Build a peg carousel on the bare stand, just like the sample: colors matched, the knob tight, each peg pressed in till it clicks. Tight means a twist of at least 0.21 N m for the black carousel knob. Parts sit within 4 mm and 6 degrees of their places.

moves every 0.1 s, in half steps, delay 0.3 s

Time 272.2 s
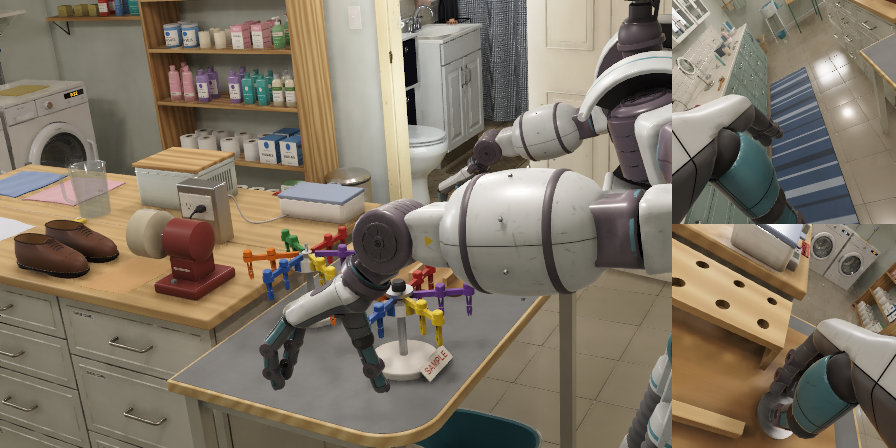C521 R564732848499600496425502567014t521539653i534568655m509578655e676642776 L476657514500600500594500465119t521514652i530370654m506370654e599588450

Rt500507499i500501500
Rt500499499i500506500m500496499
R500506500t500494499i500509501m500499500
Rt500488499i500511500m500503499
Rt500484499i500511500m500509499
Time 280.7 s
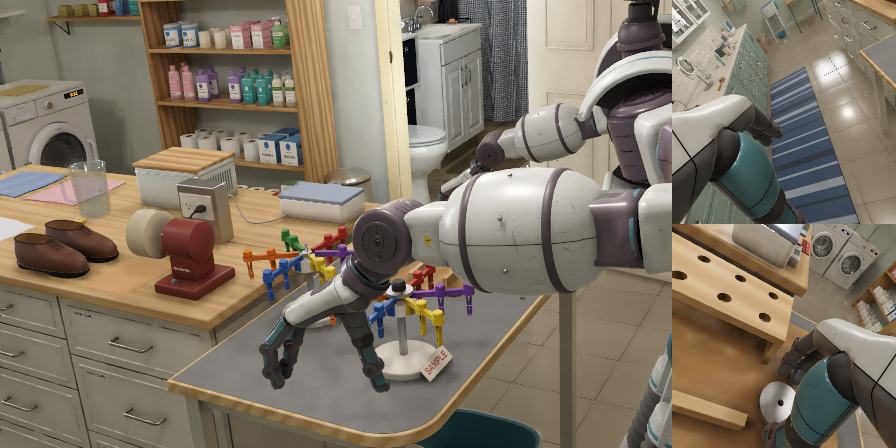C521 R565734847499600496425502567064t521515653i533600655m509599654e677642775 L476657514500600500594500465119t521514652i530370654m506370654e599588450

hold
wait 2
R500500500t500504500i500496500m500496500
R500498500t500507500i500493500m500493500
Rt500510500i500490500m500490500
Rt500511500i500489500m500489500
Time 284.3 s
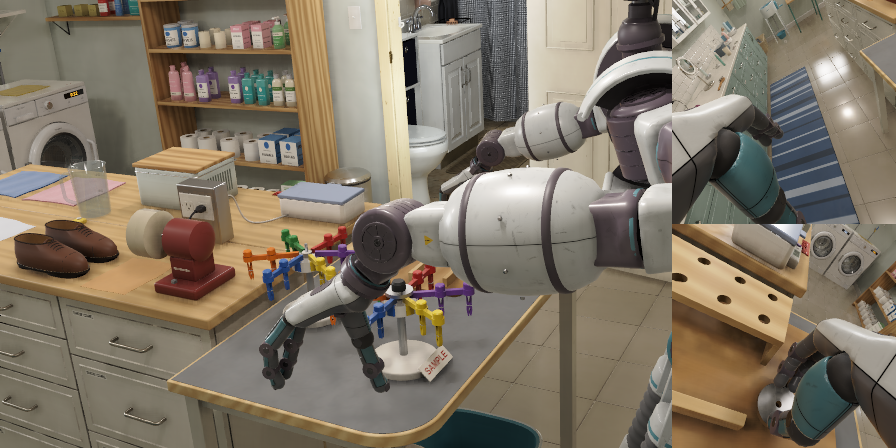C521 R566733847500600495425503567032t522530653i533580653m509586655e677640776 L476657514500600500594500465119t521514652i530370654m506370654e599588450

R500490500
hold
hold
hold
R500486500
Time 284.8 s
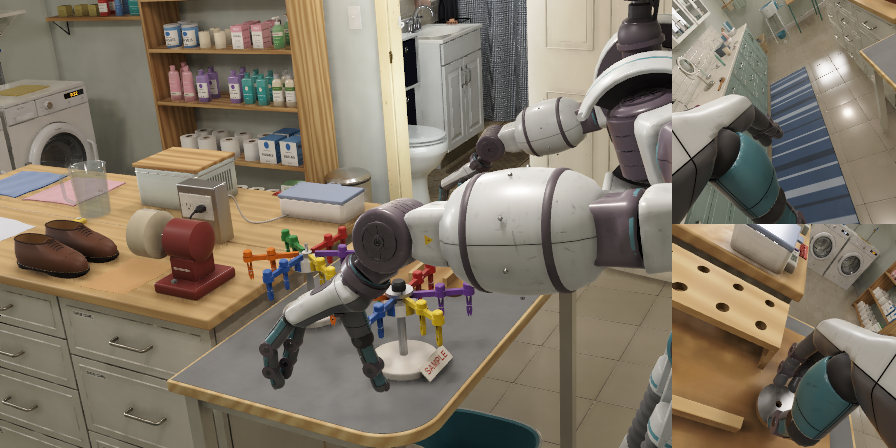C521 R566729847500600496425503567032t522530653i534580654m509586655e678638776 L476657514500600500594500465119t521514652i530370654m506370654e599588450

R500468500
R500442500t501511497
R498426496t501510498
R484420481500498500500t501511497
R464426460500496500500t501513497i499497499m500492497
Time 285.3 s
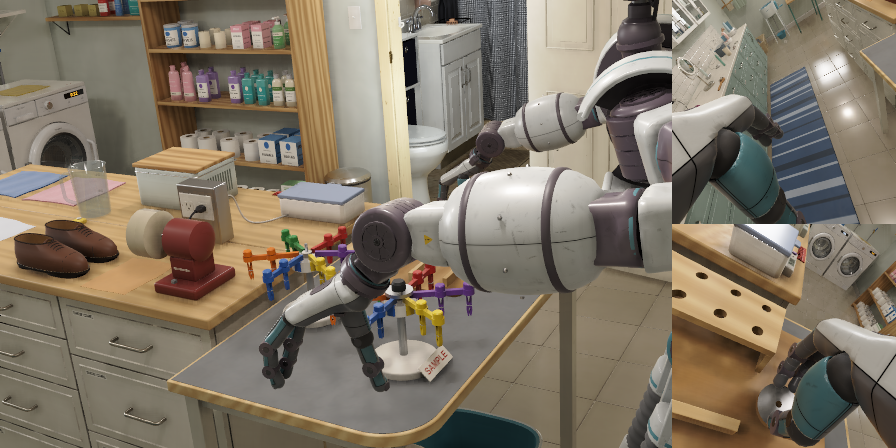C521 R565725847499600496425503567032t522530653i534580654m509586655e679635777 L476657514500600500594500465119t521514652i530370654m506370654e599588450

R436440434500494500500t501511498
R417452413498492499500t501513498
R406462401498490499500t501514497i499496499m500491497
R403462398500488500500t501515497m500490497
R401462397500488500500
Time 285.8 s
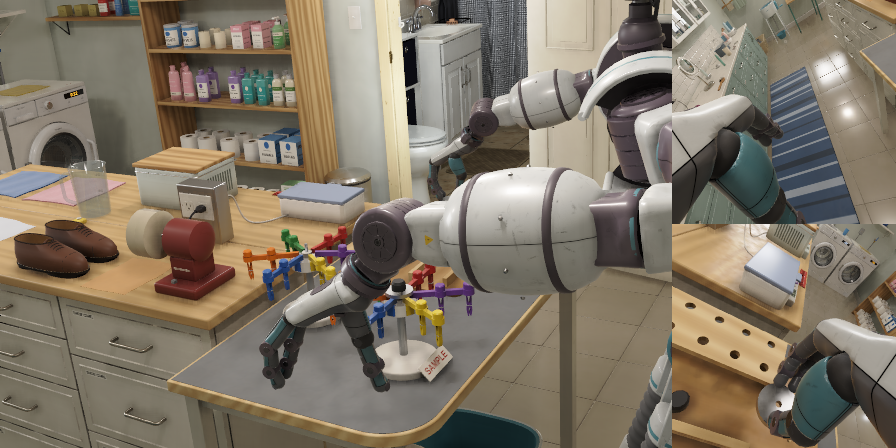C521 R556707837499600496424502564032t522530653i533580654m509586655e680622780 L476657514500600500594500465119t521514652i530370654m506370654e599588450

R399462396500490500500
R399462396500490500500
R400462394500490500500
R402462395499490502500
R402462395499488502500
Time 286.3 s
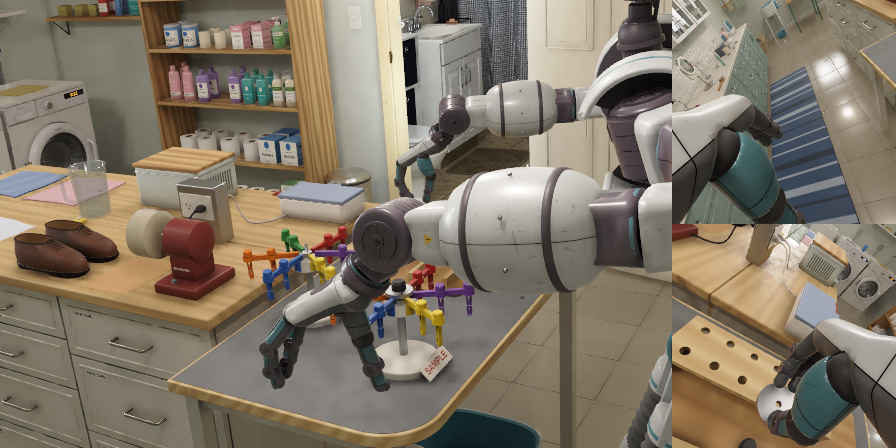C521 R532698811500600496418502557032t522530653i533580654m509586655e669638779 L476657514500600500594500465119t521514652i530370654m506370654e599588450

R402462395500488500500
R400462394500490500500
R402466395500490500500t501513497i500496499m499491497
R402470395500490500500t501515497i500495499m499490497
R400476394500488500500
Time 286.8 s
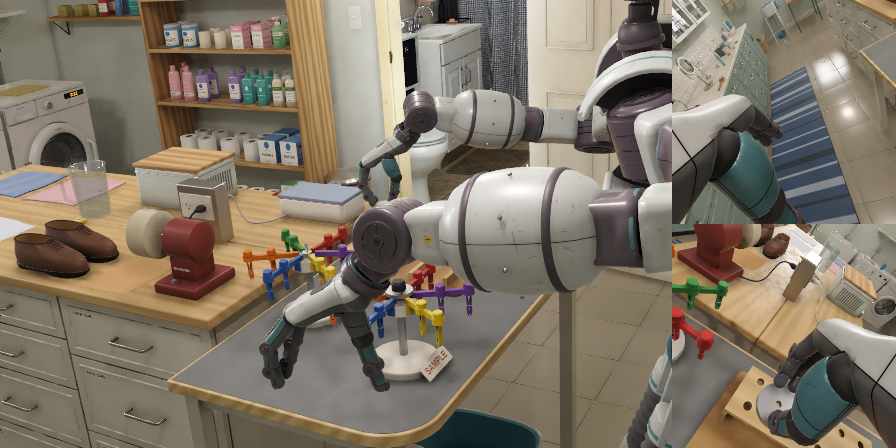C521 R507688784500600496413502549032t522530653i533580654m509586655e646654775 L476657514500600500594500465119t521514652i530370654m506370654e599588450

R399482393500490500500t501513497i500497499m500492497
R399486393500490500500t501510497i500498499m500493497
R400490394499490502500
R409504400501490503500t501510498
R418520411502490501500e418512453
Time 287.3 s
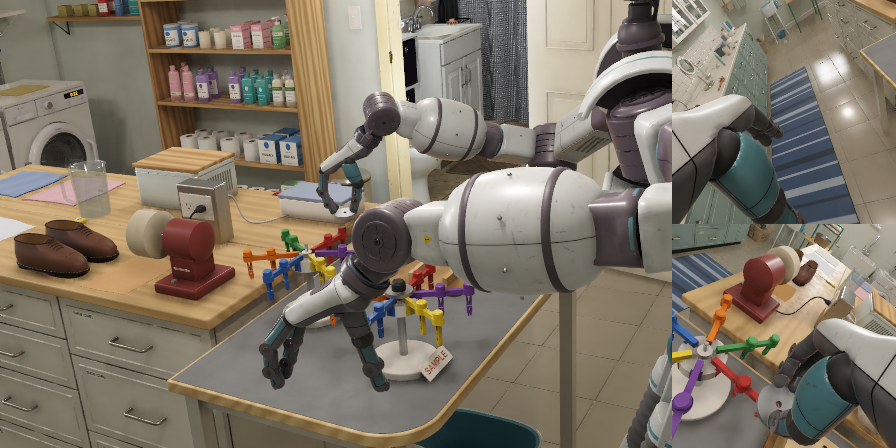C521 R482682757501600496409503542032t521530653i534580654m509586655e616663767 L476657514500600500594500465119t521514652i530370654m506370654e599588450

R439528433t501512498m500492498e443510463
R462526459499496502500t501514497i499496499m500491497
R485518483t501515497m500490497
Rt501513497m499491497
Rt501510498i499498500m499493498
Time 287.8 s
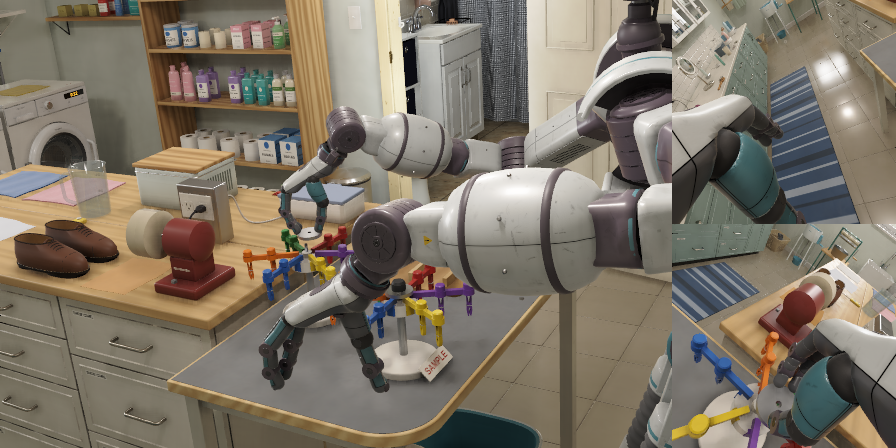C521 R461685736502600497406503535032t521530653i534580654m509586655e592666755 L476657514500600500594500465119t521514652i530370654m506370654e599588450

hold
hold
R496502502498500503500i500498499
R497506505493500507500
R499512504493500507500
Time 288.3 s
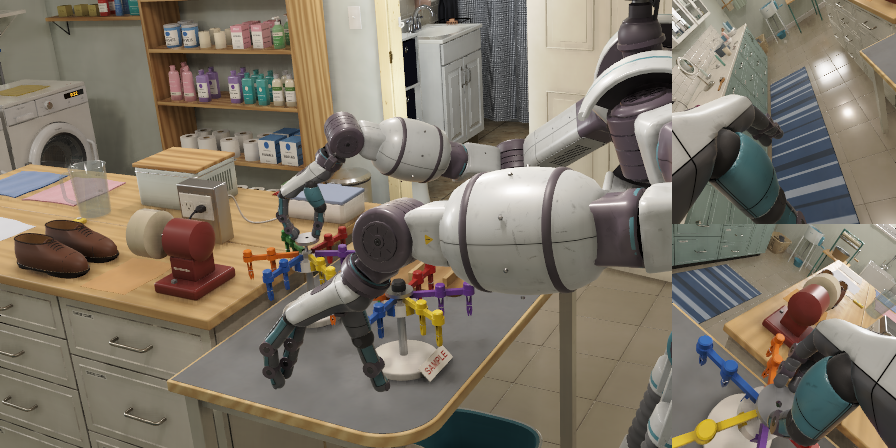C521 R461687734501600496406502534032t521531653i533580654m509586655e591668753 L476657514500600500594500465119t521514652i530370654m506370654e599588450

R501514503495500504500
R500516500
R500516500
R500518500
R500518500
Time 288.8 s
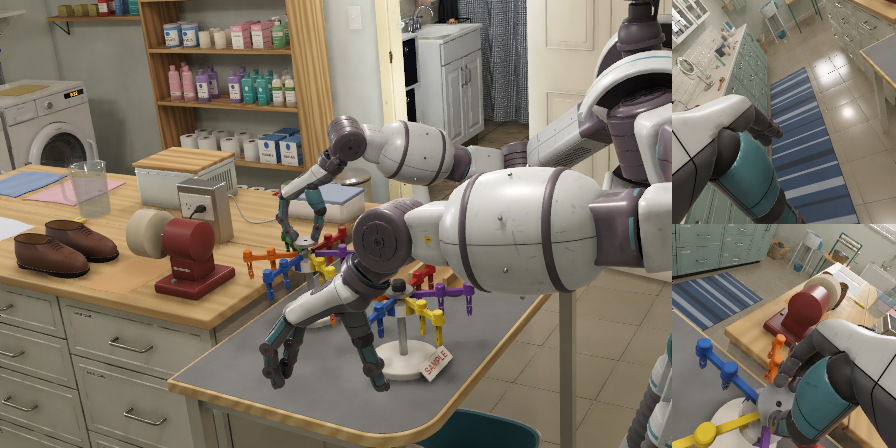C521 R460689735497600492406500534032t522530653i533580654m509586655e593670753 L476657514500600500594500465119t521514652i530370654m506370654e599588450

R500516500
R500512500
hold
hold
R500504500m500492497
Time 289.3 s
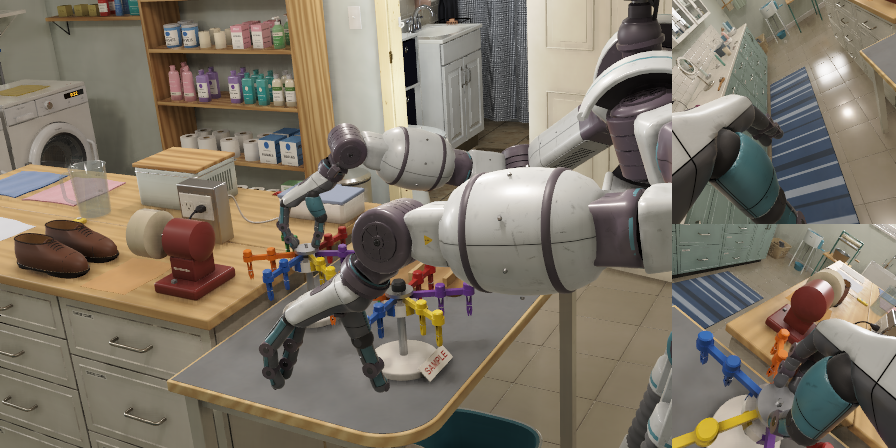C521 R460693735497600492406500534032t522530653i533580654m509586655e595671752 L476657514500600500594500465119t521514652i530370654m506370654e599588450

Rt500507499i500501500m500495498
Rt500500499i500506501m500500499
R500504500t500496500i500509501m500504500
Rt500495500i500508500
Rt500494501i500505500m500504500
Rt499495501m500501500
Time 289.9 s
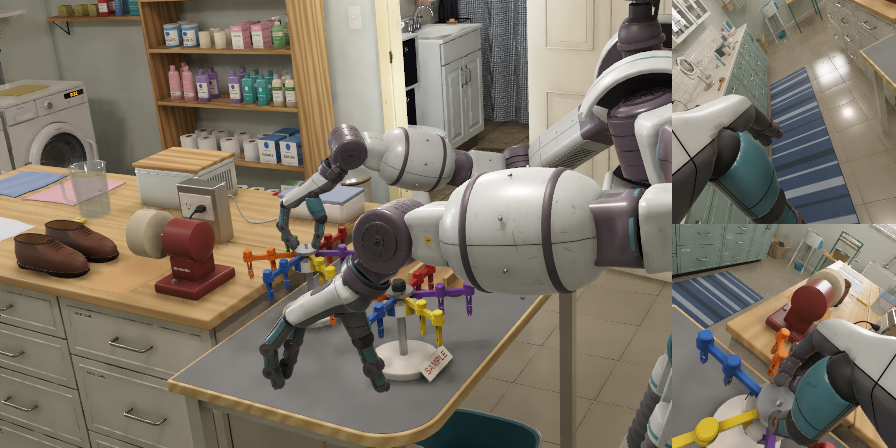C521 R460694735497600492406500534034t522530653i533584654m509587655e595671752 L476657514500600500594500465119t521514652i530370654m506370654e599588450

R500500500t499496501
R500490500t499496500
R500472500
R500444500t500499500
R502424501t500502500
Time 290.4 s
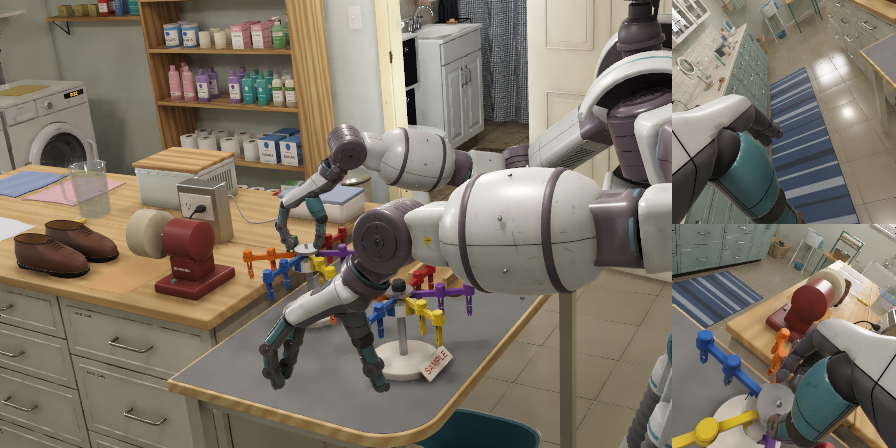C521 R460694735497600492406500534045t521525654i533590655m509590655e595671752 L476657514500600500594500465119t521514652i530370654m506370654e599588450

R505416503500498500500
R512422511500496500500
R534444531500488500500t500501500
R560474554502478501500e563476549
R584504578502468501500
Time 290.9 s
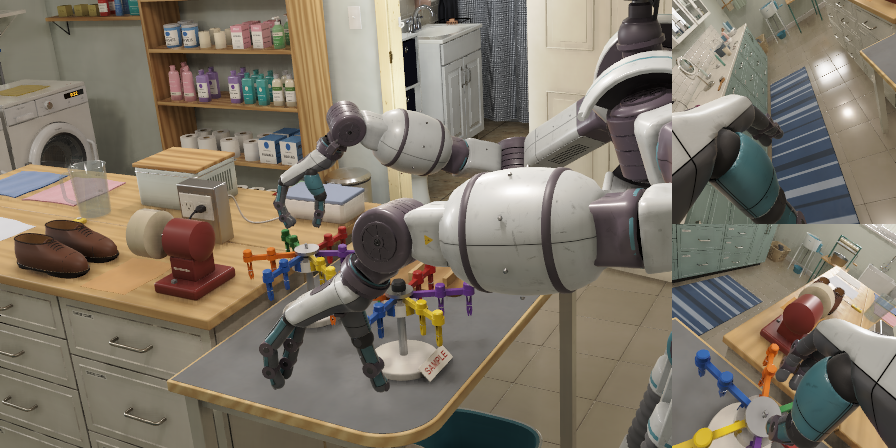C521 R460678735497600492406500533045t521525653i533590655m509590655e592667754 L476657514500600500594500465119t521514652i530370654m506370654e599588450

R600520591503462502500
R606530596502460501500
R606532596502460501500
R605538595502462501500
R601546592502462501500
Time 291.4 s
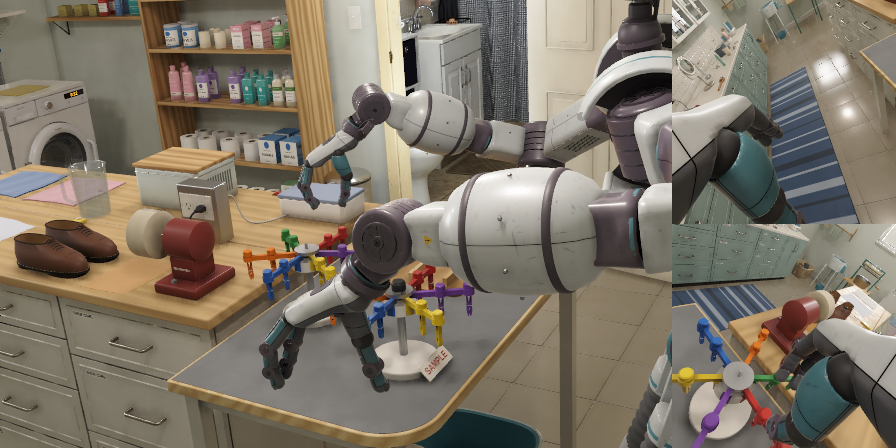C521 R479675752497600494401498510045t521525653i533590655m509590655e609661766 L476657514500600500594500465119t521514652i530370654m506370654e599588450

R600556591503462499500
R598562590503464499500
R599568588503464499500
R598568587501464498500
R596568586501464498500
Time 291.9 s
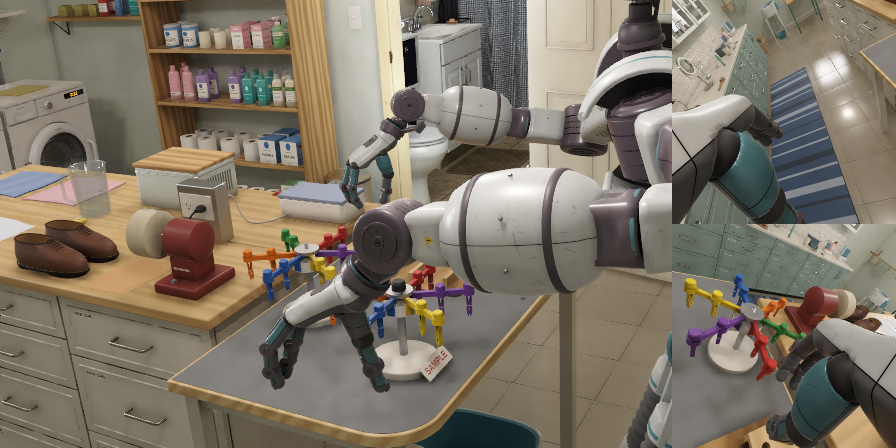C521 R504686775498600497403497476045t521525653i533590655m509590655e638655775 L476657514499600500594501465119t521514652i530370654m506370654e599588450

R594570585501466498500
R591578583503466499500
R586586577504468498500
R572596565502472497500
R558598553502478497500
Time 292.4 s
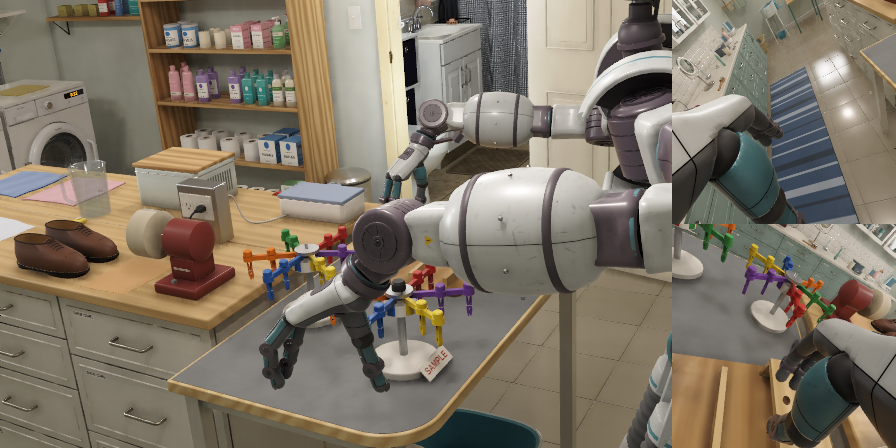C521 R529703797498600498415498447045t521525653i533590655m509590655e653651776 L476657514500600500594500465119t521514652i530370654m506370654e599588450

R541582536502484497500
R526558523502490497500
R510530510
hold
hold
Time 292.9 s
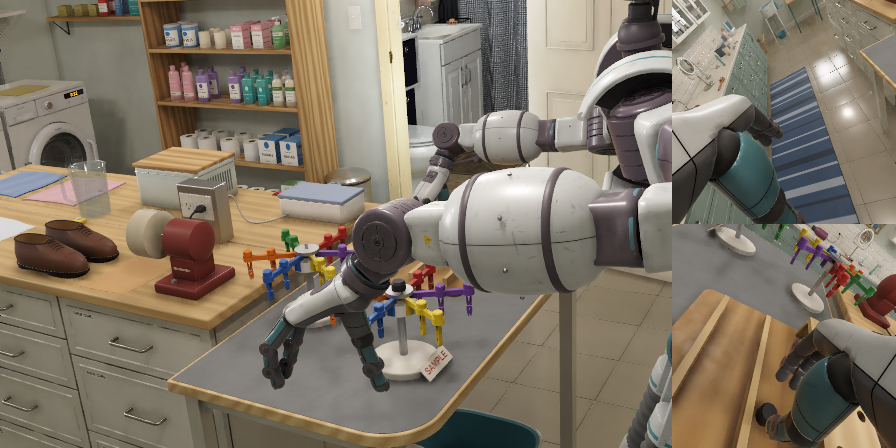C521 R544724811499600499428499431045t521525653i533590655m509590655e654656774 L476657514500600500594500465119t521514652i530370654m506370654e599588450

R501500498
R501504498
R500512500
R500522500
R498524499
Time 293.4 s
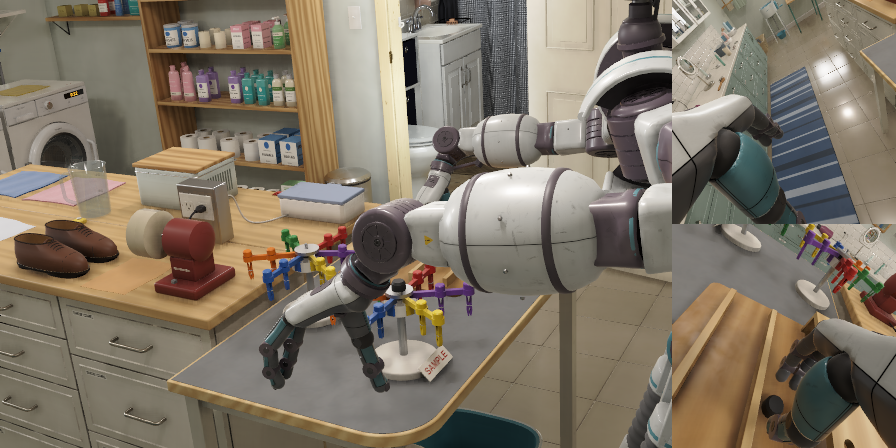C521 R545727812500600500428500430045t521525653i533590655m509590655e652657773 L476657514500600500594500465119t521514652i530370654m506370654e599588450

R498522499
R498514499
hold
hold
hold
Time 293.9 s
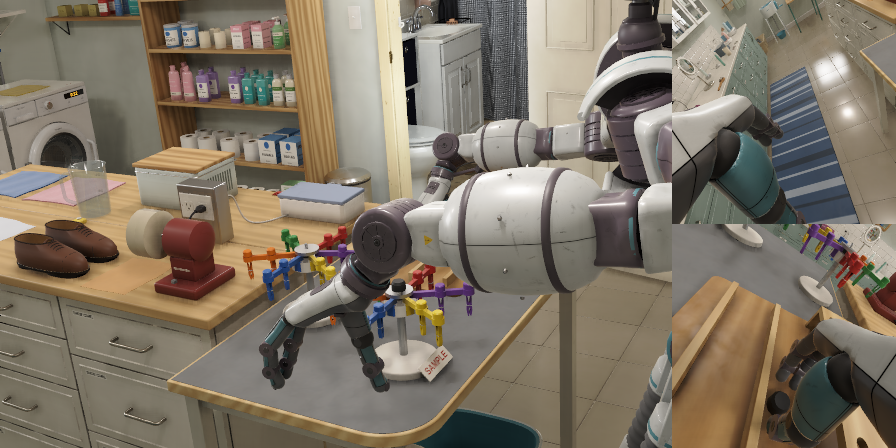C521 R545732811500600500428500430045t521525653i533590655m509590655e651659772 L476657514500600500594500465119t521514652i530370654m506370654e599588450

hold
hold
R499498502
hold
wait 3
R500502500
